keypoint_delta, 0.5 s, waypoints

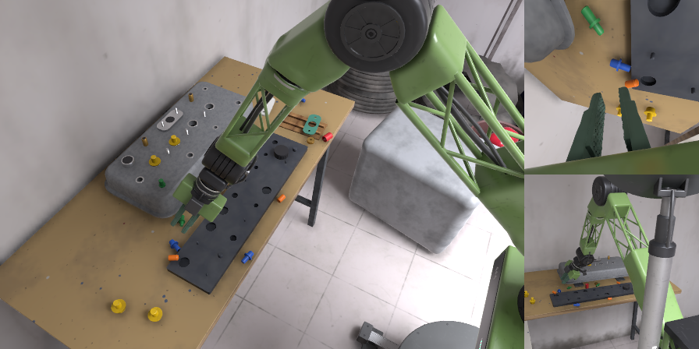R -205 850 524, -55 80 -24, 81 44 -38, 20. Camera 933, 0 77 63, 100 0 0

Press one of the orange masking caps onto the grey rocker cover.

R523519458492497549461479510
